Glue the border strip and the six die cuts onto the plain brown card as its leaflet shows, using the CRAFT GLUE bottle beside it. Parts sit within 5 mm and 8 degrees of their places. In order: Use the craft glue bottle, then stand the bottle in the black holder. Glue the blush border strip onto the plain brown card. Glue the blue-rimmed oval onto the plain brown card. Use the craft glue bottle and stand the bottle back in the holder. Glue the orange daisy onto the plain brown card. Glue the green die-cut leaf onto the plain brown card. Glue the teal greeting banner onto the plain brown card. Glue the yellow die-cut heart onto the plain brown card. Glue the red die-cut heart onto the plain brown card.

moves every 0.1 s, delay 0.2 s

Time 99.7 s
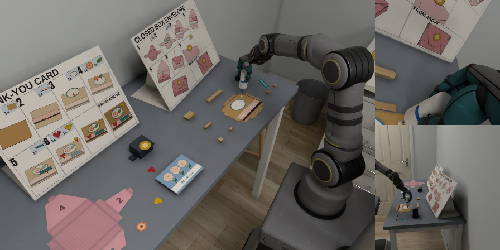C544 R556671492500600500461500592024t513519604i517556605m504556605e596601399

hold
R500488506
R501475513
R504462529
R506458544
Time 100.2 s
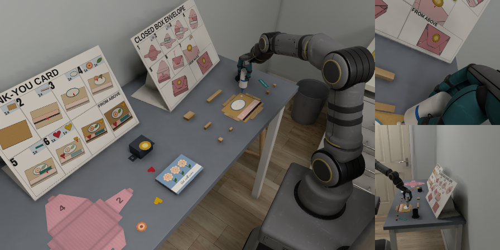C544 R556669492500600500461500592024t513519604i517556605m504556605e596601399

R509463558
R509474564
R509491558
R507504546
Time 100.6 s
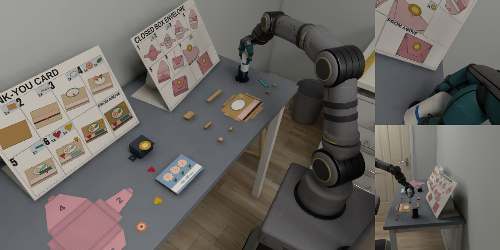C544 R558656505500600500461500592024t513519604i517556605m504556605e594605408

R504507527
R502505513
hold
hold
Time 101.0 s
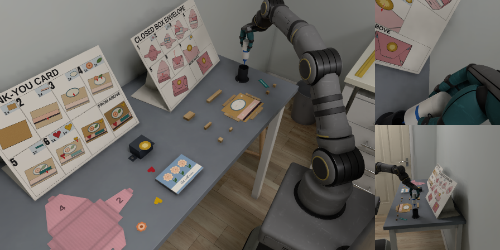C544 R560656522500600499461501592024t513519604i517556605m504556605e591616423

hold
hold
R500510500
R500521500
R500532500
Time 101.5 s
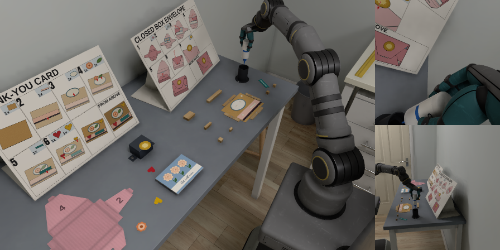C544 R560656523500600500461500592024t513519604i517556605m504556605e592616424

R500535500
R500531499
R500524499t500505499i500497499m499498499
R500514500t500502500i500499500m500499500
